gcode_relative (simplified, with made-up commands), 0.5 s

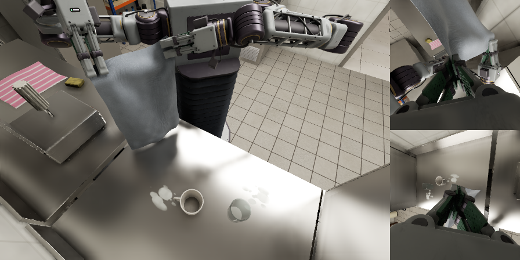R 420 -414 426, 53 7 -84, -74 -43 -51, 2. L 348 -217 416, -30 -90 -31, 87 -39 31, 2. Camera 847 -264 705, -55 15 -82, 24 97 2

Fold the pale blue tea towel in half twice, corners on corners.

T1 G91 G1 X64.5 Y29.3 Z-45.4 A-3.6 B7.4 C0.4 S0.0
T2 G91 G1 X63.5 Y27.9 Z-46.6 A0.4 B-0.1 C-0.6 S0.0
